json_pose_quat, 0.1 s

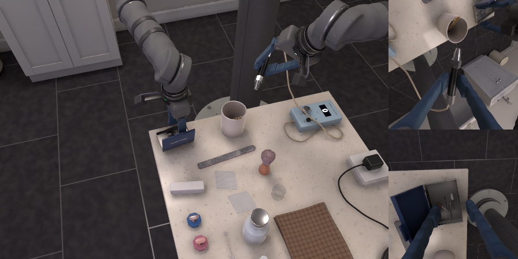R 596 -81 781, -2 -3 -100, -72 -69 4, 56. L 444 118 961, -22 -54 -81, 14 -84 53, 17. Camera 1153 206 1611, -55 -23 -80, -36 93 -2
{"right": {"position": [0.596, -0.081, 0.781], "rotation": [0.017, 0.919, -0.393, -0.006], "gripper": 0.056}, "left": {"position": [0.444, 0.118, 0.961], "rotation": [0.281, 0.951, 0.035, -0.126], "gripper": 0.017}}

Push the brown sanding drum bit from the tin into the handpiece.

{"right": {"position": [0.599, -0.084, 0.780]}, "left": {"position": [0.445, 0.118, 0.962], "gripper": 0.000}}
